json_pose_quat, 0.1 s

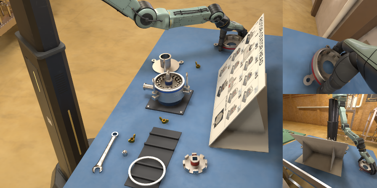R 780 -196 17, 4 0 -100, 100 -3 4, 115, tips 19 -12 147, 28 133 144, 5 131 148, -16 125 146. Base. Camera -520 -1422 1110, 40 67 -62, 81 -57 -9
{"arm": {"position": [0.780, -0.196, 0.017], "rotation": [0.013, 0.718, 0.695, 0.013], "gripper": 0.115, "thumb": [0.019, -0.012, 0.147], "index": [0.028, 0.133, 0.144], "middle": [0.005, 0.131, 0.148], "ring": [-0.016, 0.125, 0.146]}, "base": [0.000, 0.000, 0.000]}

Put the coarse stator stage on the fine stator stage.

{"arm": {"position": [0.782, -0.195, 0.018], "rotation": [0.020, 0.720, 0.693, 0.020], "gripper": 0.110, "thumb": [0.019, 0.019, 0.150], "index": [0.027, 0.113, 0.149], "middle": [0.005, 0.111, 0.150], "ring": [-0.016, 0.121, 0.147]}}
